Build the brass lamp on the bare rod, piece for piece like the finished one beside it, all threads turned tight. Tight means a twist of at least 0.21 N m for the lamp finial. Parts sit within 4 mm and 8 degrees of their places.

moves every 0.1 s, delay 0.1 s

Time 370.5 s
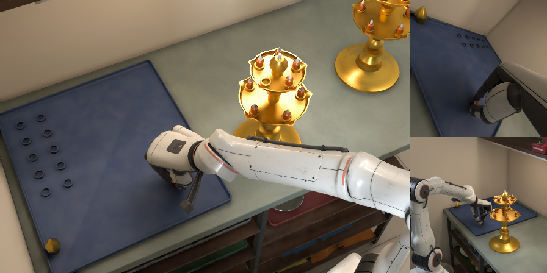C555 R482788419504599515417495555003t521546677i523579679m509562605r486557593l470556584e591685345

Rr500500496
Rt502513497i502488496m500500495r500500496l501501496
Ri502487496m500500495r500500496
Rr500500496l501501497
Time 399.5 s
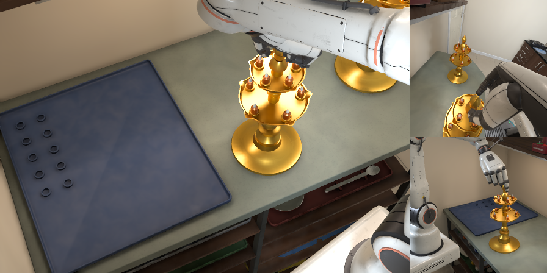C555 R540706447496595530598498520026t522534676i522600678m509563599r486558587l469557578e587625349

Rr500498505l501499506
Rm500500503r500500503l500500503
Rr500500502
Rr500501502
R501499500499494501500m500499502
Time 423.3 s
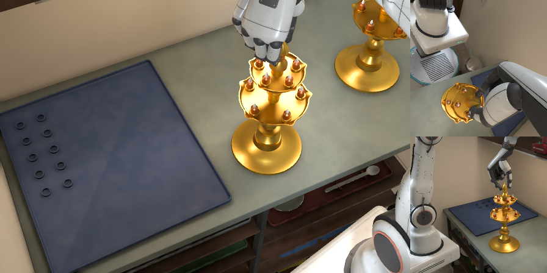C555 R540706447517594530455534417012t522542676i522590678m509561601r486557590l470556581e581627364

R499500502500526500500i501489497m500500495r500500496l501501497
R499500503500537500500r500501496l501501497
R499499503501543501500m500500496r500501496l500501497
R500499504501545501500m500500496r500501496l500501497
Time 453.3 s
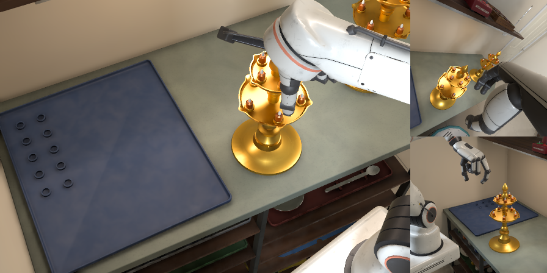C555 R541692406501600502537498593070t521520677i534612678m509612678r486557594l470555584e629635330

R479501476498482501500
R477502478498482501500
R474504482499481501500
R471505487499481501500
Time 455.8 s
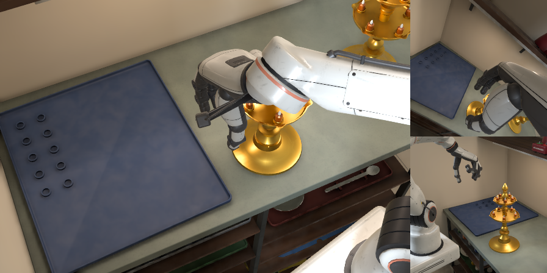C555 R509707395500600501459499591070t521521677i534612678m509612678r486557594l470555584e626633334

R496528469
R496526471
R497521477
R499516483
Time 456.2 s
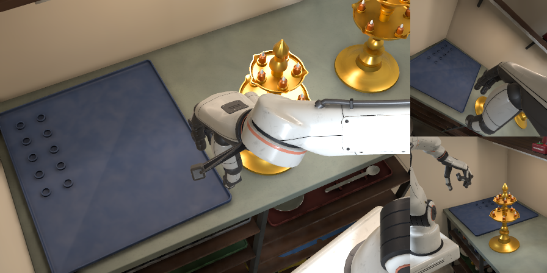C555 R507718383500600501459499591070t521520677i534612678m509612678r486557594l470555584e627633342

R500508491
hold
hold
hold
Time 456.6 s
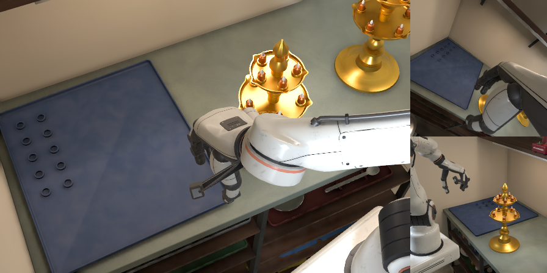C555 R507719381500600500459499591070t521521677i534612678m509612678r486557594l470555584e627633343

hold
hold
hold
hold
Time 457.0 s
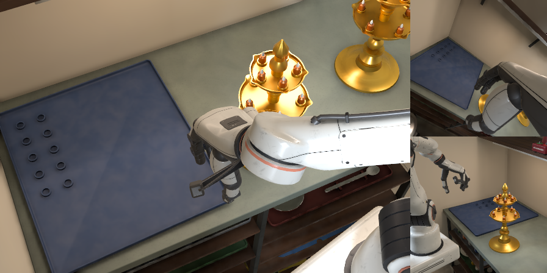C555 R507719381500600500459500591070t521521677i534612678m509612678r486557594l470555584e627633343

hold
hold
hold
hold
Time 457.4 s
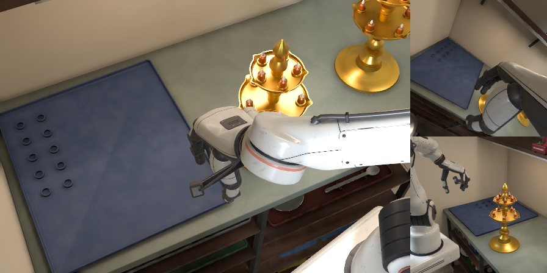C555 R507719381500600500459500591070t521521677i534612678m509612678r486557594l470555584e627633343

done
